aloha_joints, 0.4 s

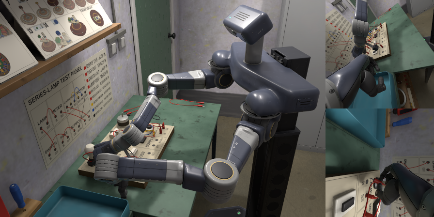R joints -6 87 -106 54 43 -73 42, 662 -11 80, 22 -60 -77, 94 34 0, 0, tips 17 37 105, 19 57 107, 7 45 62, -10 43 56, -22 41 51. L joints 44 88 -80 52 119 -94 -83, 554 260 159, 0 0 -100, 8 100 0, 10, tips 18 -30 106, 18 -65 108, 6 -44 75, -10 -40 66, -21 -39 59. Torso joints 573. Base. Camera 475 968 874, -8 -86 -50, -99 12 -5
[0.763, 1.535, -1.389, 0.913, 2.078, -1.634, -1.454, 0.10, 0.018, -0.030, 0.106, 0.018, -0.065, 0.108, 0.006, -0.044, 0.075, -0.010, -0.040, 0.066, -0.021, -0.039, 0.059, -0.106, 1.514, -1.856, 0.937, 0.747, -1.266, 0.734, 0.00, 0.017, 0.037, 0.105, 0.019, 0.057, 0.107, 0.007, 0.045, 0.062, -0.010, 0.043, 0.056, -0.022, 0.041, 0.051, 0.573, 0.000, 0.000, 0.000]

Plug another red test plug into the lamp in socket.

[0.763, 1.535, -1.389, 0.914, 2.077, -1.632, -1.453, 0.10, 0.018, -0.030, 0.106, 0.018, -0.065, 0.108, 0.006, -0.043, 0.075, -0.010, -0.040, 0.066, -0.021, -0.039, 0.059, -0.277, 1.446, -1.985, 0.694, 0.693, -1.419, 0.723, 0.00, 0.019, 0.045, 0.102, 0.021, 0.047, 0.101, 0.007, 0.045, 0.062, -0.010, 0.043, 0.056, -0.022, 0.042, 0.051, 0.573, 0.000, 0.000, 0.000]
